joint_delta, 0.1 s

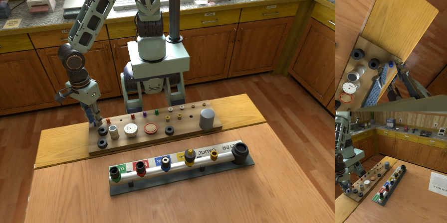R joints 9 30 -43 119 30 42 -26, 324 -290 47, 0 0 -100, -70 -71 0, 29. Torso joints 353. Base. Camera 976 -139 694, -69 15 -71, 23 97 -2

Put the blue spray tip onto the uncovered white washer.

R500500500500500500500482
